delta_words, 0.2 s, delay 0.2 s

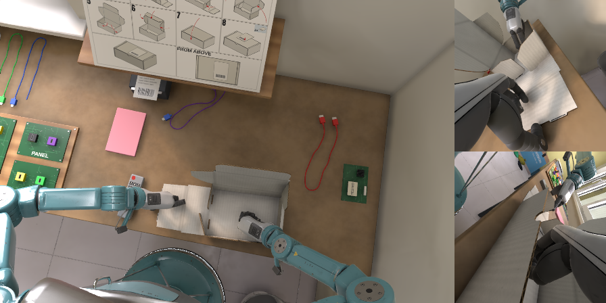R 79 1268 72, 12 93 36, -95 0 33, 0, tips 12 40 123, 22 47 123, 4 50 125. L -186 1287 119, 9 100 2, -99 9 -12, 29, tips 16 -16 107, 16 -76 107, 6 -44 74. Base. Camera 1286, 0 98 22, 100 0 0

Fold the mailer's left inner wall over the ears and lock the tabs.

R right 7 down 12 tipaway 0t500502499i502508503m500499500 L right 4 up 16 tipright 6 close 3t501497499i500500500m500500500 B500500500
